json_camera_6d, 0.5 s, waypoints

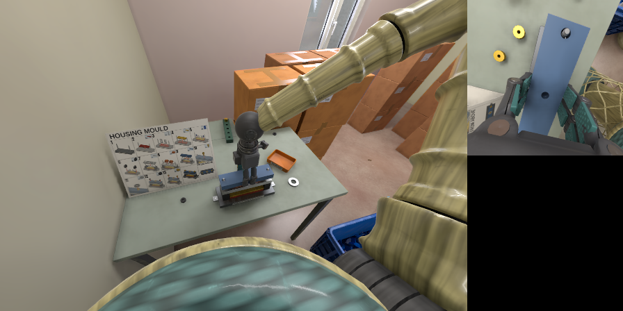R 50 77 617, 1 70 72, 27 69 -67, 56. Base. Head -13 46. Camera 624, 0 -69 -72
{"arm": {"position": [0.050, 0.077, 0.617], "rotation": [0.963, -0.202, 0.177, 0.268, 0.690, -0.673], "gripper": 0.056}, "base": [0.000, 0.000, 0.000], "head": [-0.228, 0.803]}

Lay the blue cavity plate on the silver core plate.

{"arm": {"position": [0.050, 0.081, 0.619], "rotation": [0.964, -0.201, 0.177, 0.267, 0.690, -0.673], "gripper": 0.047}, "base": [0.000, 0.000, 0.000], "head": [-0.228, 0.803]}
